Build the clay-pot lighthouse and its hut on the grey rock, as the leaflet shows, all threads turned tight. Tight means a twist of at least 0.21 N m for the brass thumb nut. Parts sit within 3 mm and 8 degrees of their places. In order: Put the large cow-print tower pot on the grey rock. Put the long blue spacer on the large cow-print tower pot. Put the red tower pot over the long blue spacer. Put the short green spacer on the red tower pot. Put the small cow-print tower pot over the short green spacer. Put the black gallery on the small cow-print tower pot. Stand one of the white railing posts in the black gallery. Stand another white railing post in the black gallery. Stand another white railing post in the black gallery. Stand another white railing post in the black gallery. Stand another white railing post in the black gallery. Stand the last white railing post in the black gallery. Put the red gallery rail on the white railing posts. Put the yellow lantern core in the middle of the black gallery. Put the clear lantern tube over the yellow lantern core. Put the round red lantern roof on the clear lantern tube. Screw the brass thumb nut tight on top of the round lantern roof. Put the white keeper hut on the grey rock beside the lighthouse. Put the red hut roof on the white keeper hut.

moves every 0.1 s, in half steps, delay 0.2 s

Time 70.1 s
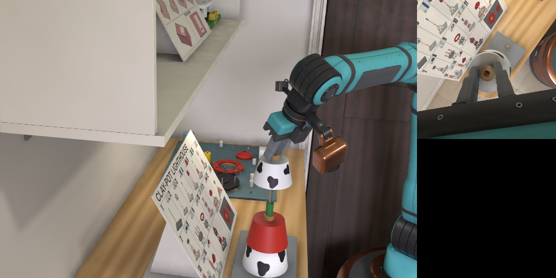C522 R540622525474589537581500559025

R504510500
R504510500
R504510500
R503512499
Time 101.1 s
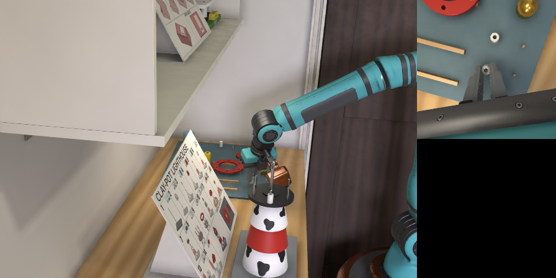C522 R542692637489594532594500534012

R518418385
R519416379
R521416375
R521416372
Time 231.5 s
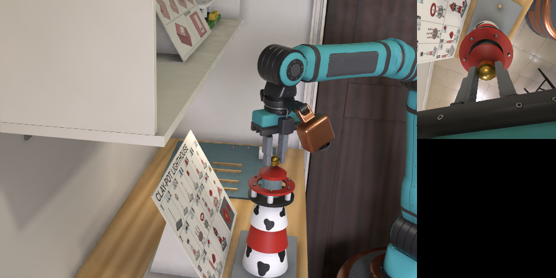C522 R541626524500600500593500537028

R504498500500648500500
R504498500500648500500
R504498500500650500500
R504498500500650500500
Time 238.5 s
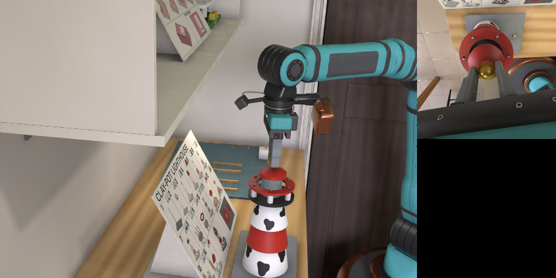C522 R541627524500600500507500600028

R503498502500648500500
R503498502500648500500
R503498502500648500500
R504498500500650500500
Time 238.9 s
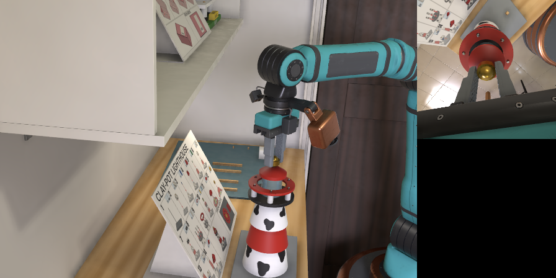C522 R541627524500600500577500563028

R504498500500650500500
R504498500499650502500
R504498500499648502500
R504498500500648500500
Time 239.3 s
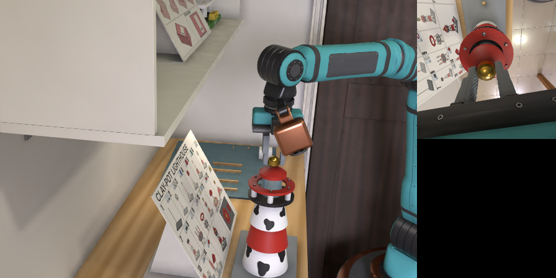C522 R541627524500600500599500486028

R504498500500648500500
R504498500500648500500
R504498500500648500500
R504498500500648500500
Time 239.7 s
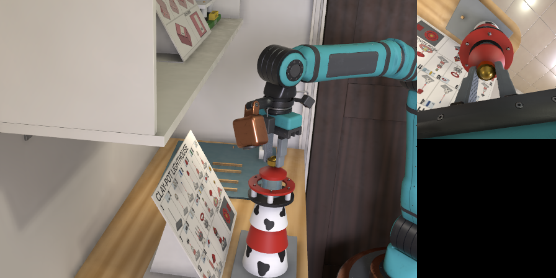C522 R541627524500600500557500418028

R504498500500650500500
R504498500500650500500
R504498500500650500500
R504498500500648500500
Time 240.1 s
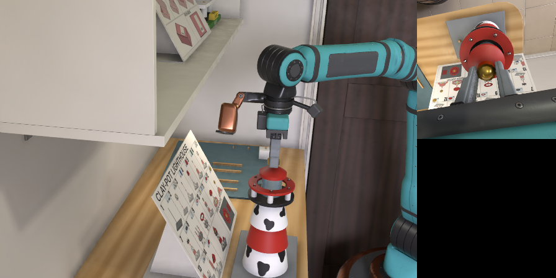C522 R541627524500600500479500402028

R504498500500648500500
R504498500500648500500
R504498500500648500500
R504498500500648500500
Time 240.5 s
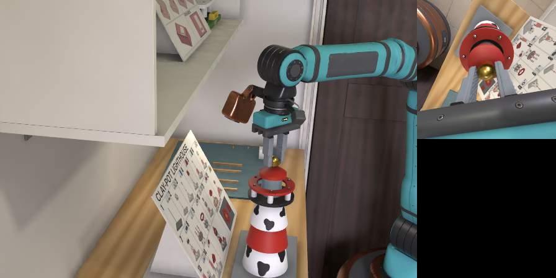C522 R541627524500600500414500449028

R504498500500648500500
R504498500500642500500
R504498500500604500500
hold
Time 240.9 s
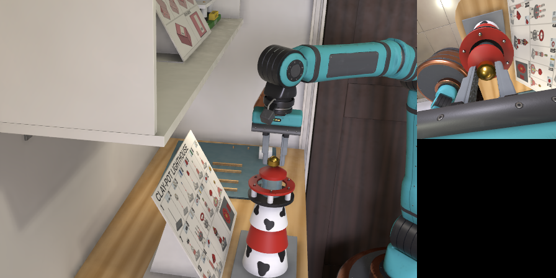C522 R541627524500600500404500528028

R504498500500524500500
hold
hold
hold
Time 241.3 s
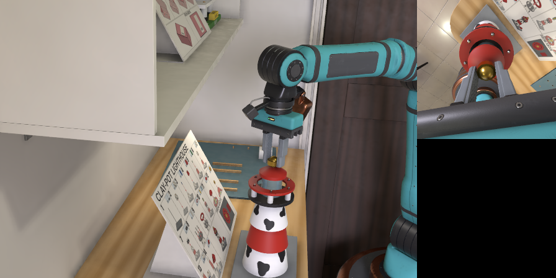C522 R541627524500600500426500567028

R503498499500498500510
hold
hold
R502496501500500500500
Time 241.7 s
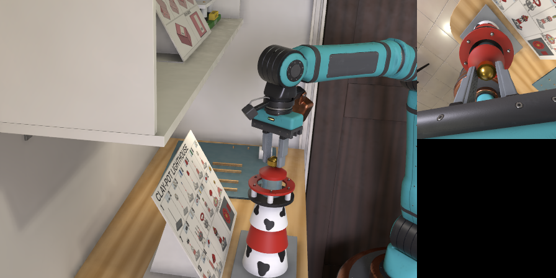C522 R541627524500600500427500568038

R502496501500492500500
R503496502500454500500
R503498502500410500500
R503498502500376500500
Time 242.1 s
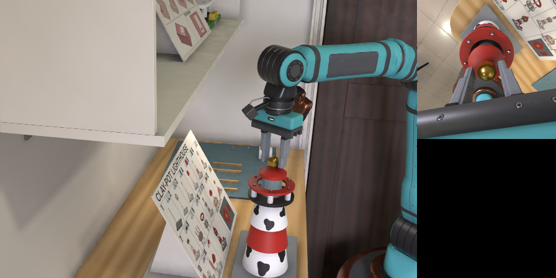C522 R541627524500600500425500566038

R503498499500360500500
R503498499499354502500
R503496499499352502500
R503496502499352502500
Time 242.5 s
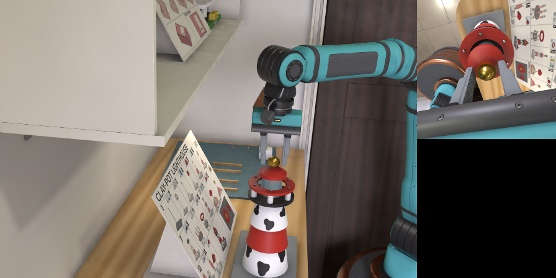C522 R541627524500600500400500507038

R503496502499352502500
R503498502502352501500
R503498499502352501500
R503498499500352500500
